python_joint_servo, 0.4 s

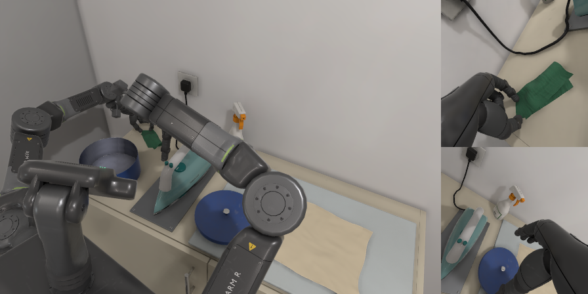R joints 142 5 -83 88 -86 97 -96, 429 82 298, 0 0 -100, 100 0 0, 96, tips 15 -12 123, 21 106 124, 4 106 125, -13 107 122, -28 104 102. L joints -66 125 56 51 143 -49 -54, 643 479 3, 5 -3 -100, -86 50 -6, 8, tips 12 -35 123, 21 -73 125, 6 -44 66, -10 -41 58, -21 -40 53. Torso joints 173. Camera -12 -327 836, 62 41 -68, 58 -81 4
right.servo_j([2.473, 0.086, -1.454, 1.537, -1.496, 1.698, -1.680])
right.gripper.move(0.096)
right.move_thumb(0.015, -0.012, 0.123)
right.move_index(0.021, 0.106, 0.124)
right.move_middle(0.004, 0.106, 0.125)
right.move_ring(-0.013, 0.107, 0.122)
right.move_little(-0.028, 0.104, 0.102)
left.servo_j([-1.152, 2.178, 0.981, 0.884, 2.500, -0.864, -0.946])
left.gripper.move(0.008)
left.move_thumb(0.012, -0.035, 0.123)
left.move_index(0.021, -0.073, 0.125)
left.move_middle(0.006, -0.044, 0.066)
left.move_ring(-0.010, -0.041, 0.058)
left.move_little(-0.021, -0.040, 0.053)
torso.move(0.173)

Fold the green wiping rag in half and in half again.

right.servo_j([2.472, 0.087, -1.454, 1.537, -1.496, 1.697, -1.681])
left.servo_j([-1.153, 2.206, 0.967, 0.852, 2.490, -0.895, -0.928])
left.gripper.move(0.002)
left.move_thumb(0.014, -0.041, 0.123)
left.move_index(0.021, -0.074, 0.125)
